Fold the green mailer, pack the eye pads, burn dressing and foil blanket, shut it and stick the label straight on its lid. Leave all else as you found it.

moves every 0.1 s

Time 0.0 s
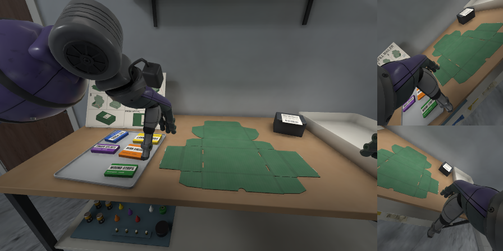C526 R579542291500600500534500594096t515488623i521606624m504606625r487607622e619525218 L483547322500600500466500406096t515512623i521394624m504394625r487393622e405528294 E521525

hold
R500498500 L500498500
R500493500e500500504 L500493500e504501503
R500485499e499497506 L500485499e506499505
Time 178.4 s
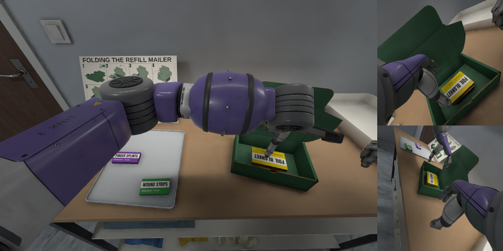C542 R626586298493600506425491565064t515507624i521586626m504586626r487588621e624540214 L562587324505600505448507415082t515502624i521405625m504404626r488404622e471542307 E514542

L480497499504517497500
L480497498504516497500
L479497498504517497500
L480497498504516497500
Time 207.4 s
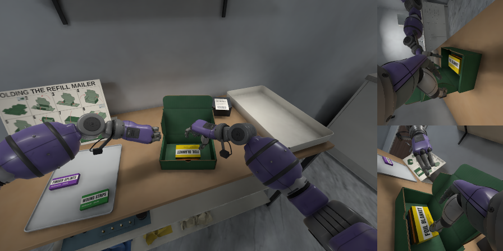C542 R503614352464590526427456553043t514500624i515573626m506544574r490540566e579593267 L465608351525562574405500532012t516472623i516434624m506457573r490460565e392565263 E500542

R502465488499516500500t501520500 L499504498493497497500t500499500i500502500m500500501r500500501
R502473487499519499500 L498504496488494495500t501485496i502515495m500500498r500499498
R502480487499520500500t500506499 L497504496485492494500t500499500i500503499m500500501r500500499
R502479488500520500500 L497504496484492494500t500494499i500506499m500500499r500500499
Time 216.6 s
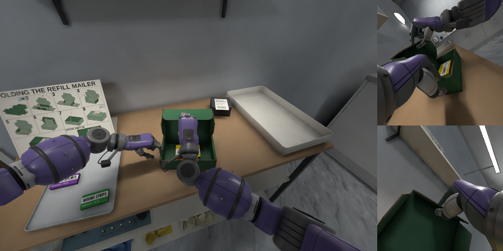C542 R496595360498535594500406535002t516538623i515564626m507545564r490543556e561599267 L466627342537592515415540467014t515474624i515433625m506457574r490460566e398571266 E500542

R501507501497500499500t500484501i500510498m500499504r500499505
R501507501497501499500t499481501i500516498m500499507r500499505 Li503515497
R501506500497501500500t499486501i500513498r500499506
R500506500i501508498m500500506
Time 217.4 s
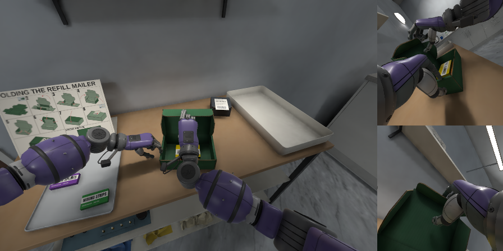C542 R496598359499540592500408540034t515516625i515587624m507543574r490540566e562600266 L465627342537592515415540467014t515474624i516433626m506457574r490460566e398571266 E500542

R501510506492500500500i500489501 Li501514496
R501515511486501500500i500489501
R500517518486500500500i500488500
R500518524488500500500i500487500 Li502514496
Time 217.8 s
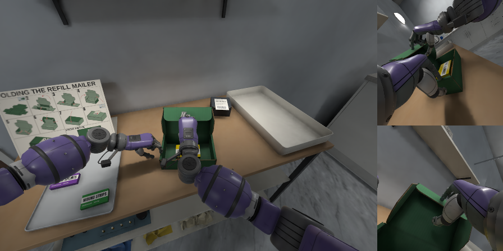C542 R496603363498553585500415553033t515516625i515583625m507543574r490540566e560599267 L466627342537592515415540467014t515474624i515433625m506457574r490460566e398571267 E500542

R501518528492500500500i501487500e492492515
R501518528i501487499e491491515
R500516527i501489499
R500513524i501493499
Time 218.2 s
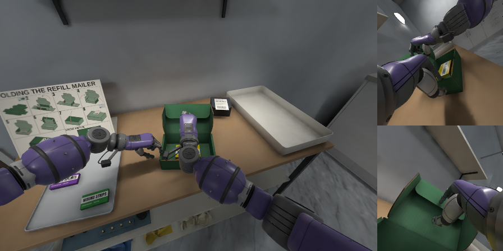C542 R496609373499557582500418557027t515516625i515572625m507543574r490540566e556596273 L466627342537592515415540467014t515474624i515433625m506457574r490460566e398571266 E500542

R500509515
R500504504i500499500
R500502484i500501500
R500500465i500502500
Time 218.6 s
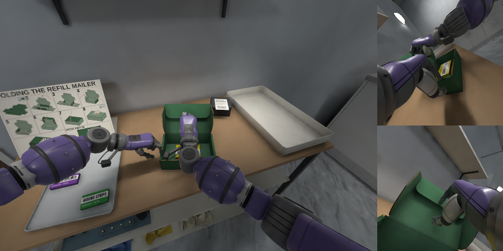C542 R496610371498557582500418557027t515516625i515572625m507543574r490540566e556597272 L466627342537592515415540467014t515474624i515433625m506457574r490460566e398571266 E500542

R500493455i500503501
R499483453499500499500i500503501e518511478
R499471458497500499500e516505486 Li502513497
R500464466493501500500i500503500e509501494
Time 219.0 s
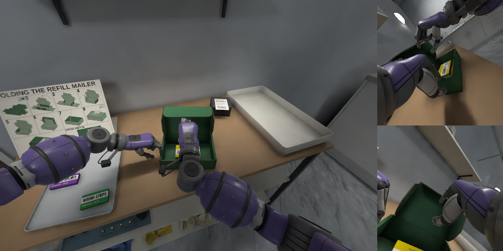C542 R496601352499560580499420560029t515516625i515576626m507543574r490540566e563601264 L466627342537592515415540467014t515474624i515433625m506457574r490460566e398571266 E500542

R500465479487501500500e501498504
R499473491482500500500e493494513
R499478500480500500500e488491520
R499481503480500500500e485488523
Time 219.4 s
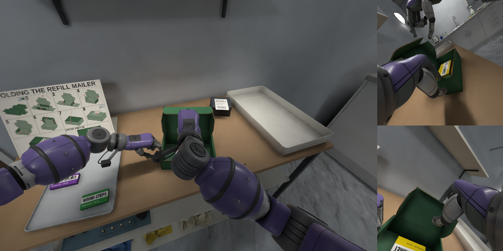C542 R496591348499577563500437577030t515516625i515578626m507543574r490540566e561599268 L466627342537592515415540467014t515474624i515433625m506457574r490460566e398571266 E500542

R499485505480500499500
R499486506479500499500
R499487507479500500500
R499487507480500500500e483479525
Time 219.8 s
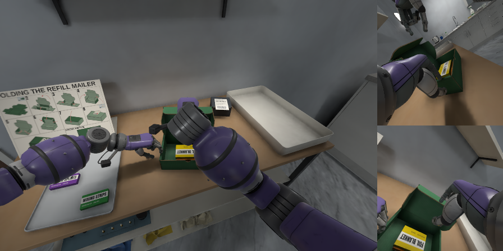C542 R496585349499592538499462592030t515516625i515578626m507543574r490540566e554593277 L466627342537592515415540467014t515474624i515433625m506457574r490460566e398571266 E500542

R499487507480500500500e490472529
R500488507481500500500e496468529
R500492505487500500500e499477519 Li501513498
hold
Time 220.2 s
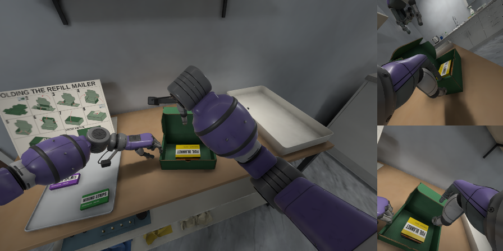C542 R496581350500599517499483599030t515516625i515578626m507543574r490540566e551582288 L466627342537592515415540467014t515474624i515433626m506457574r490460566e398571266 E500542

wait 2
Li502513497
hold
R500502502
R500503502
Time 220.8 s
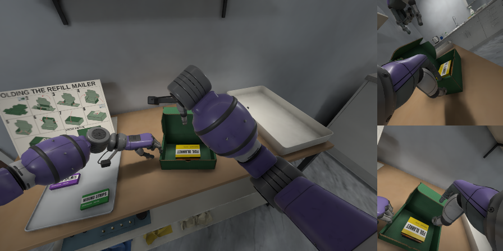C542 R496581350500598517499483598030t515516625i515578626m507543574r490540566e551582288 L466627342537592515415540467014t515474624i515433626m506457574r490460566e398571266 E500542

Li502512496
hold
hold
hold
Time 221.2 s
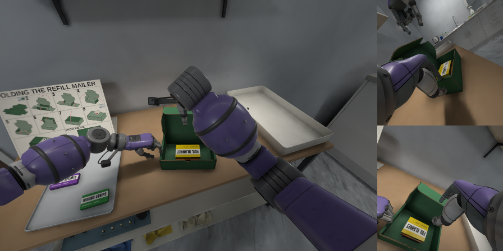C542 R496582350500598517499483598030t515516625i515578626m507543574r490540566e551582288 L466628342537592515415540467014t515474624i515433625m506457574r490460566e398571266 E500542

R498500526495499500500e502479515
R498500550490499500500e500458528
R500502560488500500500e491454527
R500508555489500500500e481462519
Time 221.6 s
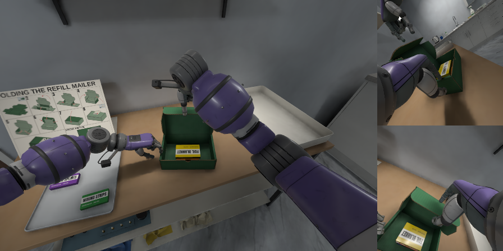C542 R496582365501600506498494600030t515516625i515578626m507543574r490540566e549569296 L466627342537592515415540467014t515474624i515433625m506457574r490460566e398571266 E500542

R499519534493499501500
R499529517 Li501513498
R499530503
R499524499
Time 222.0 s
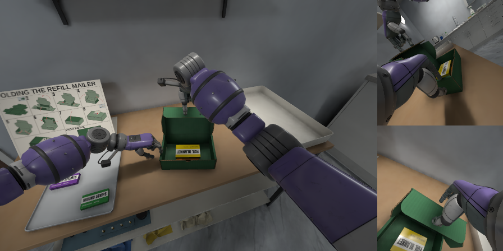C542 R496591374500600499498501600030t515515625i515578626m507543574r490540566e545566297 L466627342537592515415540467014t515474624i515433625m506457574r490460566e398571266 E500542

R500514499t501501500
hold
Rt501501500
Li502513497
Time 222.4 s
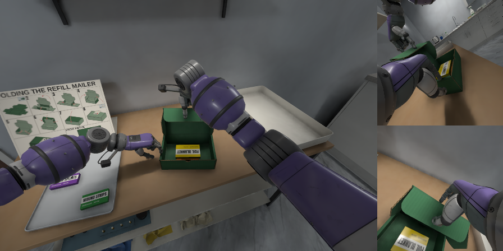C542 R496594373500600500498500600030t515516624i515578626m507543574r490540566e546568296 L465627342537592515415540467014t515474624i515433626m506457574r490460566e398571266 E500542

R499502500501500500500
R500500494507501500500
R500498486514501500500
R500497481518500500500
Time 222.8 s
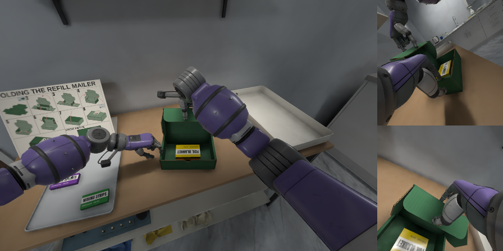C542 R496593369500599513498487599029t515517624i515578626m507543574r490540566e549573294 L466627342538592515415540467014t515474624i515433625m506457574r490460566e398571266 E500542

R499497479519500500500
R500498479517500500500
R500500480512500500500
R499506486501500500500i500498500e508506494
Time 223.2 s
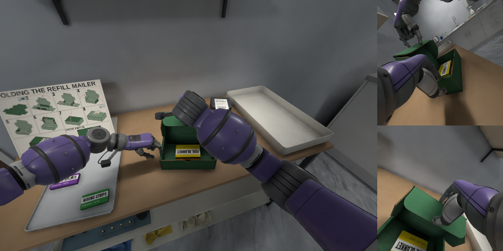C542 R496592361499594533498467594030t516516624i515579626m507543574r490540566e557583287 L465627342537592515415540467014t515474624i515433625m506457574r490460566e398571266 E500542

R499511492489500500500
R499515495482500499500
R499515495481500499500t499500500i500497499
R500517493484500500500
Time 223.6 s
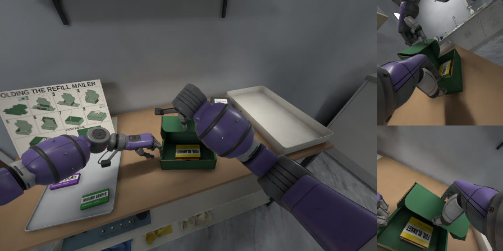C542 R496598358500599511498489599029t515517624i515578625m507543574r490540566e555581288 L466627342537592515415540467014t515474624i515433625m506457574r490460566e398571266 E500542

R500521489490500500500
R500524483501500500500
R500527478511500500500
R500531478516500500500
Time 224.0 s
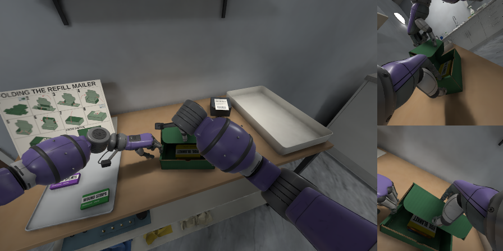C542 R496606350499599517498483599029t515515624i515577625m507542571r490540566e557586284 L465628342537592515415540467014t515474624i515432626m506457574r490460566e398571267 E500542

R501531482517500500500
R501529486518500500500i500499501m499501504
R500527489518500500500i500501501e515518474
R500526492518500500500t500503499m499501505e513515476 Li503513497
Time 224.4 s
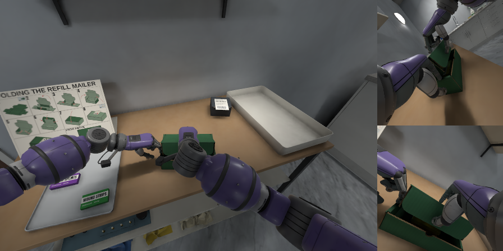C542 R496614345500592538499462592030t515514625i515576626m506542570r490540566e564596272 L465627342537592515415540467014t515474624i515432626m506457574r490460566e398571267 E500542

R500523492517500500500i500501500m500501506
R500512488508499500500m500501506
R500501482498499500500t500504500m500501504
R500496479492499500500
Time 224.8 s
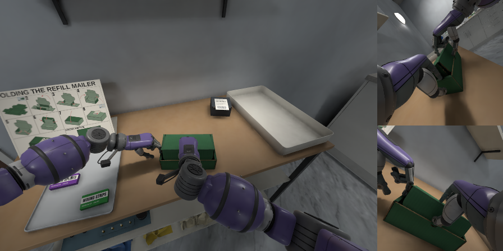C542 R497619339499587549498451587029t515517624i515579626m506544577r490540566e567599265 L465627342537592515415540467014t515474624i516433626m506457574r490460566e398571266 E500542

R499498480489500500500t500500501m500500499
R499507487488500500500m500500498 Li501513496
R499517493488500500500t500498500i500494499e498499501
R500522497491500500500m500500498e499500500
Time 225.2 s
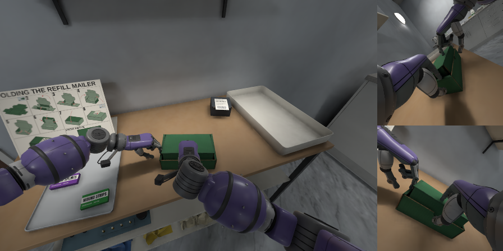C542 R496622333499594534498466594032t515517624i514583625m506544576r490540566e567600265 L465628342538591515415540467015t515474624i515432626m506457574r490460566e398571266 E500542

R500522498i501491500e500502497
R500517500498500500500i501492500
R500511501499500500500i501493500
R499509501 Li501513497
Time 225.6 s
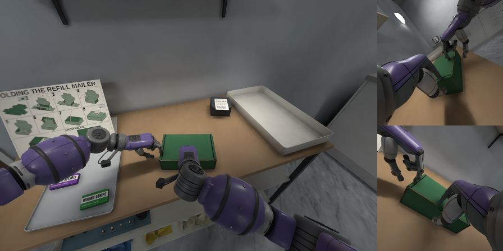C542 R497627332499595531498469595029t515516624i515577625m506544574r490540566e566600263 L465627342537592515415540467014t515474624i515433625m506457574r490460566e398571266 E500542

R499509500
hold
Ri501497500 Li502513498
hold
hold
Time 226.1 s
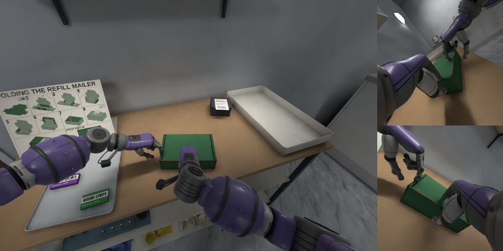C542 R496628332499595532498468595029t515516624i515577625m506544574r490540566e566601263 L465627342537592515415540467014t515474624i515433626m506457574r490460566e398571266 E500542

R500501499i501497500
R500497496 L498511499
R499492495 L499504499
R500487496i500499500 L499494500
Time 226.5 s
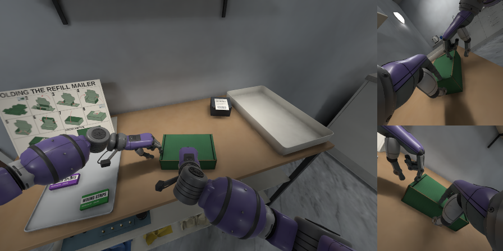C542 R497626329499595531498469595028t515516624i516574625m506544574r490540566e567601262 L466627341537592514414539467013t515474624i515436625m506457574r490460566e397571266 E500542

R504480498i499502500 L489478501
R509475499i499503500 L476464503i500504498
R512473500e509491508 L461466505i499491502e484478493
R512476500 L455479505i498488502e488484494
